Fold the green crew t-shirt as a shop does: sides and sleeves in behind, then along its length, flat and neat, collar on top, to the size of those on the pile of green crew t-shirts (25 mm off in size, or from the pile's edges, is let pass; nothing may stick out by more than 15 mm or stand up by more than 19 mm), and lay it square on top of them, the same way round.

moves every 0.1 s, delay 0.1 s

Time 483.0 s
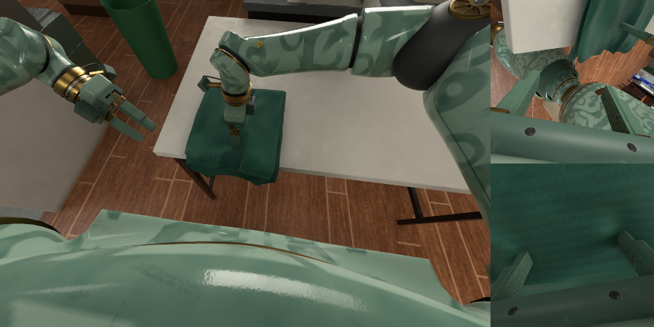C566 R494607325500600500512500599110e560532300 L440588307562573470574433490080e366546263 E508566

R499501494
R499501494500498500500
R500501494
R500501495
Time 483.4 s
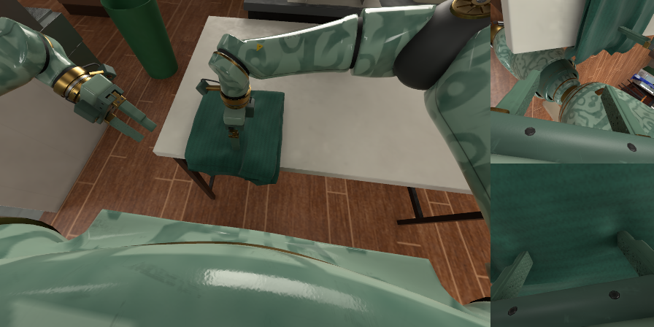C566 R494607323500600500510500600110e560531300 L440588307562573470574433490080e366546263 E508566

R500501497
hold
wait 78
L501501497501499498503
L501502495502498497506
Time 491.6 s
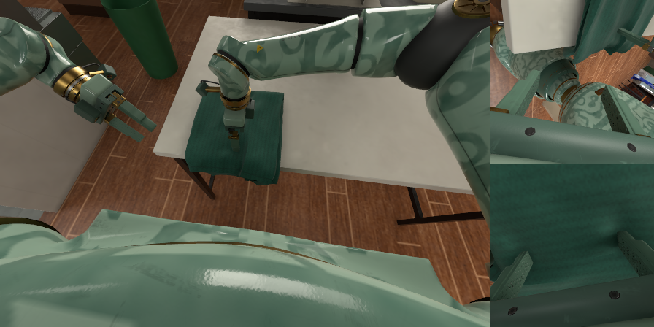C566 R494607322500600500510500600110e560531300 L440588307562572470573433490081e366545262 E508566

L501504493502497496500
L501505492502497495505
L502506491503496494500
L503507491503495494504
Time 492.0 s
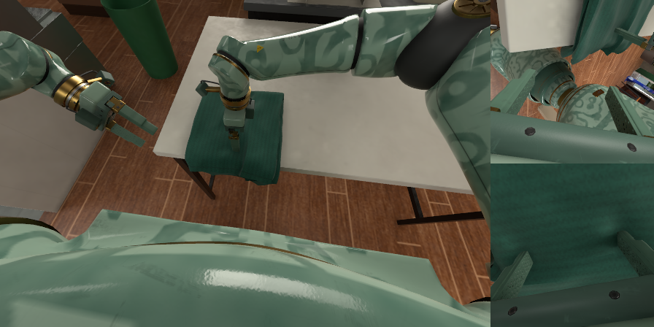C566 R494607322500600500510500600110e560531300 L440590304568569475569428491091e364536257 E508566

L504508491504495493500
L504510492504495493506
L504511492504495493500
L505511493504495493500e498501490
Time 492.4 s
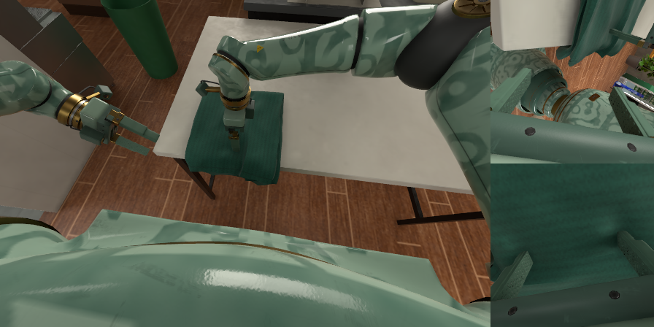C566 R494607322500600500510500600110e560531300 L442594300576563484562422492101e364527254 E508566

L504509495503496494500e498510491
L504506497501497496500e498512493
L503506497500498497500e498513495
L503505497500499498503e498513495
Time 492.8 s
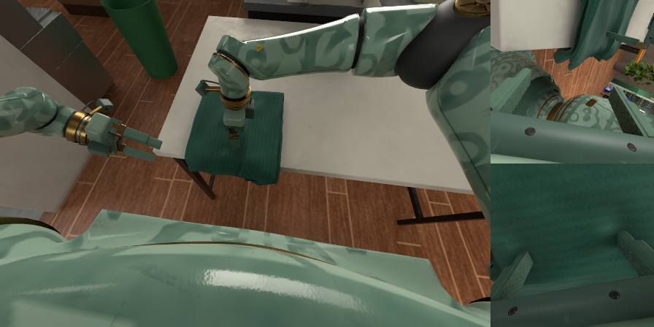C566 R494607322500600500510500600110e560531300 L444597299582557491557418493101e363532251 E508566

Re501502500 L503505497500500498505e499513495
Re499501500 L504506498500499498500e499513495
Re498500500 L505506498501499497500e500513496
Re499500500 L504507497e500514495
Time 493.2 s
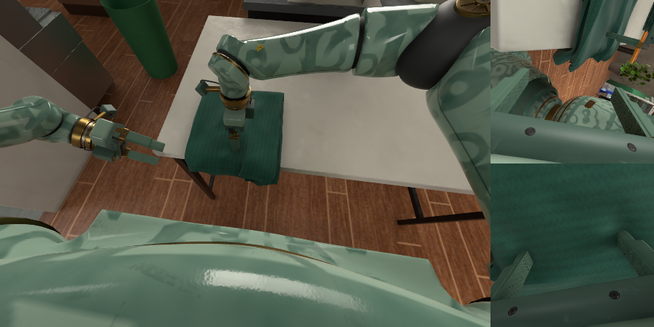C566 R494607322500600500510500600110e560531300 L445600298584554492553416493106e362537249 E508566

L504506498500499498500e501514493
L505505498500499498500e501513495
L504504498500499498500e501509497
Le500503498
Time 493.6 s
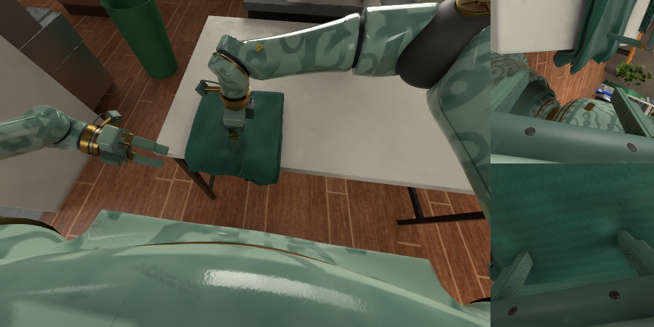C566 R494607322500600500510500600110e560531300 L447602297585551493551414493106e363542247 E508566

hold
R500501499
hold
hold
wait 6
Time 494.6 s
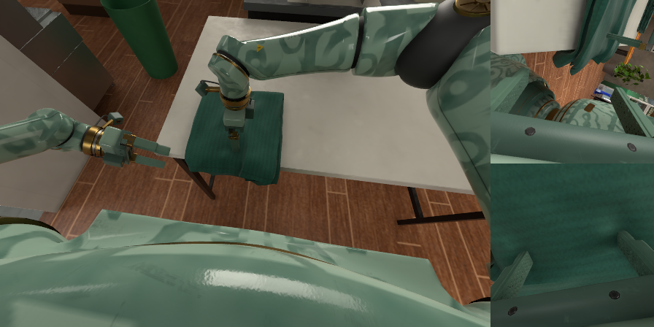C566 R494607322500600500510500600110e560531300 L447602297586551493551414493106e363542247 E508566

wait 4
L499500500500500501500
L498500500
L498500499499501501500e499496502
L497500500499501502500e499494503
L497501500e500495505
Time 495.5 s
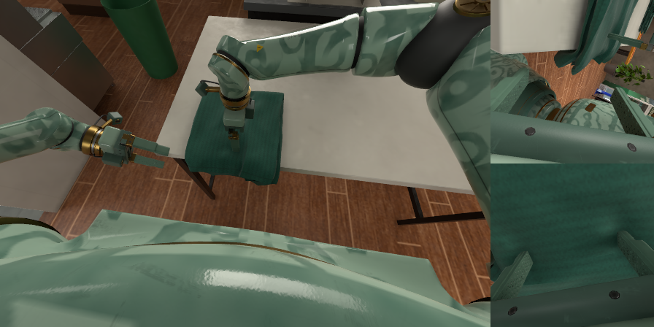C566 R494607322500600500510500600110e560531300 L446603297585552492552415494106e363541248 E508566

L497501500500501502500e499494504
L497501499499501503500e499494504
L498500500499502503500e500495505
L499500500499502503500
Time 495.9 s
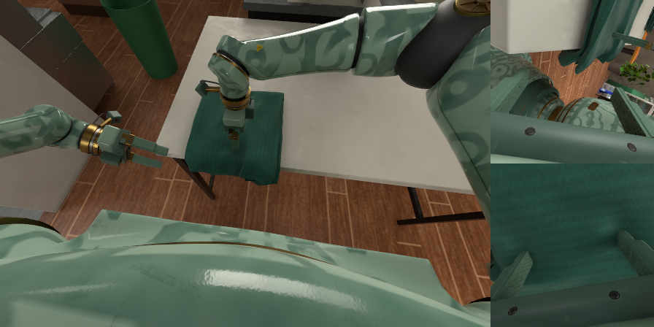C566 R494607322500600500510500600110e560531300 L445603297582556490555417494106e363539250 E508566

L499501500499502502500e500496506
L500501499499502502500e500496507
L502500499499502502500e500497507
L503501499499503502500e500499509
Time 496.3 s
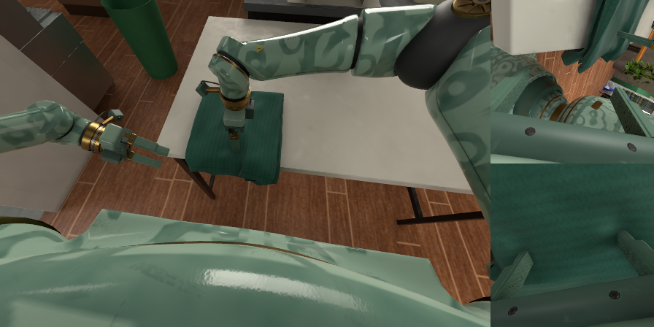C566 R494608323500600500510500600110e560531301 L445604297580558487558419493106e363538253 E508566

L504501499499503501500
L505501499499503500500
L506501499499502500500
L507501499498502500500
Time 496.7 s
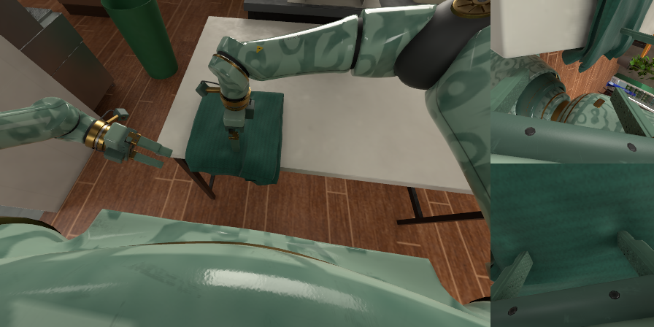C566 R494608322500600500510500600110e560531300 L447604297579559483558419492106e364538256 E508566

L508501498498502499500e502505508
L508501498498502499500e502504507
L507501499498501499500e502503507
L507500499499501498500e502501505
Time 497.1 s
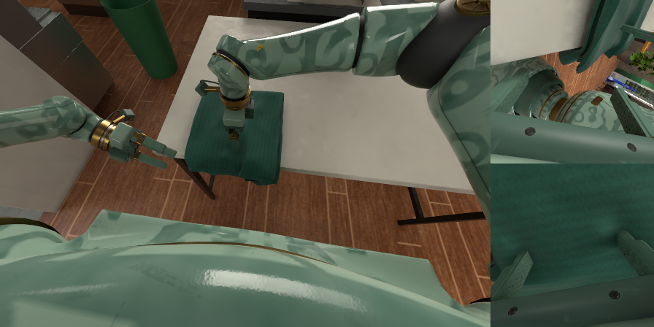C566 R494606322500600500510500600110e560530300 L450604296579557479557418493106e364538259 E508566

L507501498499500497500e502503503
L506501498498499497500e502504501
L505501499498499498500e501506499
L504501499498498498500e501507498
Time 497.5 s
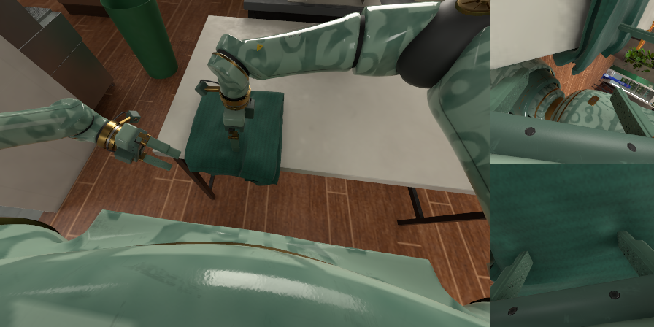C566 R494607322500600500510500600110e560531300 L452605295581554478554416495106e365541260 E508566

L502501499498497498500e500507495
L500501499498497498500e499524483
L499501499498497498500e499524482
L496501501498495498500e499521480
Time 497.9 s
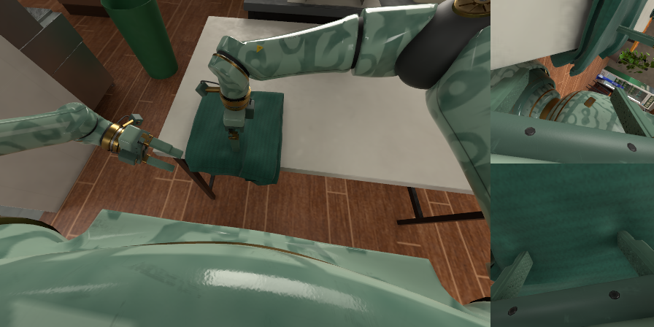C566 R494607322500600500510500600110e560531300 L454606295583551478552415498106e365546258 E508566

L493501501498494499500e498514480
L491502500498494500500e499511483
L493502500499496500500e499506488
L495501501499496500500e499502491
